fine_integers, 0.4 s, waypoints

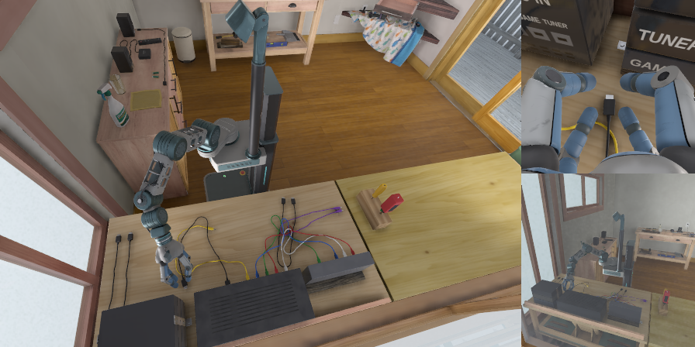R 367 705 69, -18 74 -64, 80 -28 -54, 48, tips 0 -33 158, 33 0 157, 0 33 158, -33 0 158. Base. Camera 180 956 1083, -20 -54 -82, -96 26 7
36700,70499,6918,-19938,-11208,-2927,4762,0,-3347,15766,3346,0,15725,0,3315,15755,-3335,0,15756,0,0,0

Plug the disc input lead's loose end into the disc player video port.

36784,70609,6416,-19989,-11113,-2976,4874,0,-3390,15764,3448,0,15719,0,3402,15750,-3438,0,15753,-1,0,3
